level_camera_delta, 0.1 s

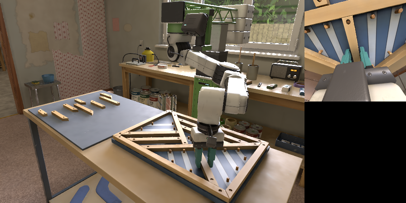R 176 431 579, 0 100 0, 100 0 5, 31. Base. Camera 468, 0 35 94, 100 0 0

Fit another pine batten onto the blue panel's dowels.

R492473507500499500500 B500500500
